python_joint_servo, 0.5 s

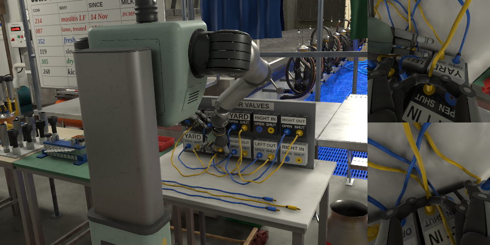R joints 76 -2 -122 57 -29 -11 66, 663 98 45, 42 29 -86, 0 95 32, 0, tips 0 -10 130, 23 78 145, 0 6 132, -23 78 145. L joints 88 47 -113 89 -35 -2 43, 662 213 164, 39 -33 -86, 5 94 -34, 0, tips 0 9 128, 23 -78 145, 0 -3 130, -23 -77 146. Torso joints 835. Base. Camera -842 -633 668, 83 50 -27, 50 -86 -6
right.servo_j([1.322, -0.042, -2.121, 0.988, -0.511, -0.196, 1.158])
right.gripper.move(0.000)
right.move_thumb(0.000, -0.010, 0.130)
right.move_index(0.023, 0.078, 0.145)
right.move_middle(0.000, 0.006, 0.132)
right.move_ring(-0.023, 0.078, 0.145)
left.servo_j([1.543, 0.814, -1.975, 1.561, -0.607, -0.040, 0.752])
left.gripper.move(0.000)
left.move_thumb(0.000, 0.009, 0.128)
left.move_index(0.023, -0.078, 0.145)
left.move_middle(0.000, -0.003, 0.130)
left.move_ring(-0.023, -0.077, 0.146)
torso.move(0.835)
base.move(0.000, 0.000, 0.000)

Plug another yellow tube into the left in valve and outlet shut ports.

right.servo_j([1.332, -0.027, -2.114, 1.024, -0.520, -0.206, 1.168])
right.gripper.move(0.020)
right.move_thumb(0.000, -0.021, 0.130)
right.move_index(0.023, 0.101, 0.131)
right.move_middle(0.000, 0.020, 0.130)
right.move_ring(-0.023, 0.100, 0.131)
left.servo_j([1.549, 0.826, -1.973, 1.586, -0.611, -0.048, 0.753])
left.gripper.move(0.020)
left.move_thumb(0.000, 0.021, 0.130)
left.move_index(0.023, -0.101, 0.131)
left.move_middle(0.000, -0.020, 0.130)
left.move_ring(-0.023, -0.100, 0.131)
